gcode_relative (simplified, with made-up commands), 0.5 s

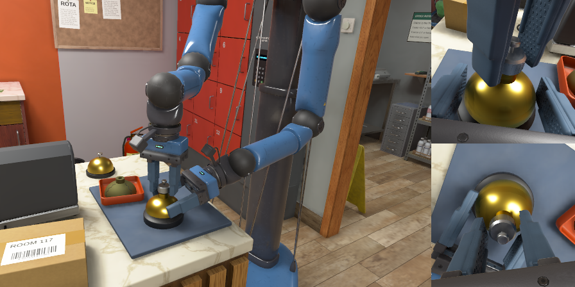R 580 144 91, 0 0 -100, 44 -90 0, 39. L 577 144 53, 92 -26 -28, -27 -96 0, 81. Base. Camera 1002 669 442, -70 -63 -33, -68 73 6

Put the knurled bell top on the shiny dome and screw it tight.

T1 G91 G1 X0.2 Y-0.1 Z0.0 A0.0 B-0.1 C-34.8 S17.9
T2 G91 G1 X0.0 Y0.0 Z0.0 A0.0 B0.0 C0.0 S70.0
